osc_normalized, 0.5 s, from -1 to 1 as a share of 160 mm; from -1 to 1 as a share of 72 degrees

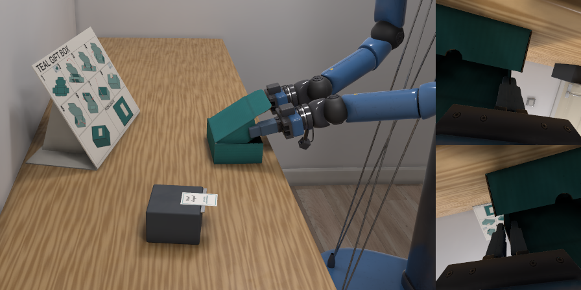R 507 -81 892, 97 -2 -26, 3 100 4, 14. L 507 82 890, 97 2 -25, -3 100 -4, 1. Base. Camera 792 1488 1492, -12 -90 -41, -99 12 4

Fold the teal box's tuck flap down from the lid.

[-0.154, -0.090, 0.098, 0.012, 0.049, 0.007, 0.71, 0.000, 0.000, 0.000, 0.000, 0.000, 0.000, 0.99, 0.000, 0.000, 0.000]
